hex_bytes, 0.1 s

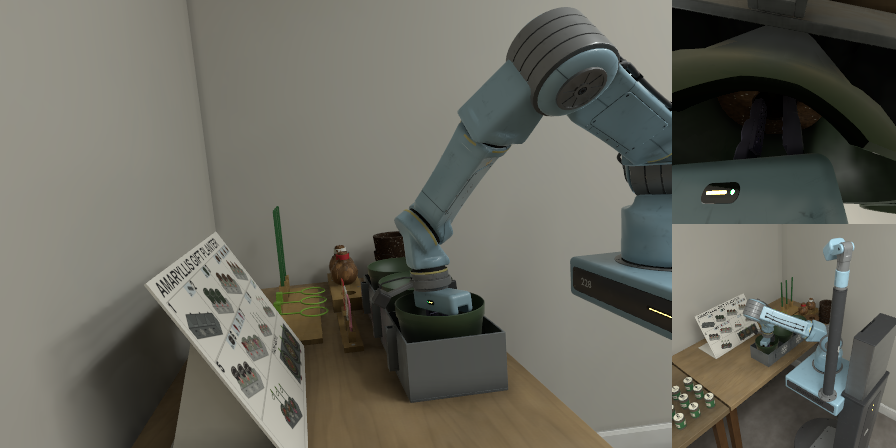R 148 306 743, 5 99 -9, -42 10 90, 20. Base. Camera 369, -1 12 99, 100 9 0

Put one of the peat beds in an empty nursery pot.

7FD80580B800800800AE3800800800
